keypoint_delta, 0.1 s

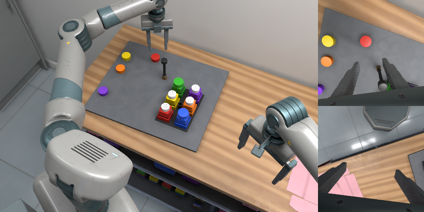R 274 860 373, 0 100 0, -59 0 81, 128. L -29 1010 997, 0 100 -1, 100 0 7, 60. Base. Camera 1958, -2 83 56, 100 2 0

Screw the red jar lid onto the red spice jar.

R500500500500500500500500500 L487555542491499533507499473 B500500500
